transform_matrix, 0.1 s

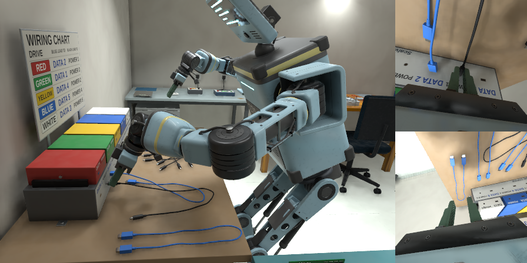R 453 -386 1012, 51 0 -86, -1 100 0, 28. L 625 221 859, 49 1 -87, -1 100 1, 10. Base. Camera 458 948 1288, -11 -93 -34, -99 10 5
right matrix: -0.862 -0.006 0.507 0.453 -0.005 1.000 0.004 -0.386 -0.507 0.000 -0.862 1.012; gripper: 0.028
left matrix: -0.871 -0.011 0.492 0.625 -0.007 1.000 0.010 0.221 -0.492 0.005 -0.871 0.859; gripper: 0.010
base: 0.000 0.000 0.000

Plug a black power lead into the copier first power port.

right matrix: -0.863 -0.007 0.506 0.454 -0.005 1.000 0.004 -0.386 -0.506 0.001 -0.863 1.012
left matrix: -0.868 -0.010 0.496 0.634 -0.006 1.000 0.009 0.221 -0.497 0.005 -0.868 0.859; gripper: 0.000
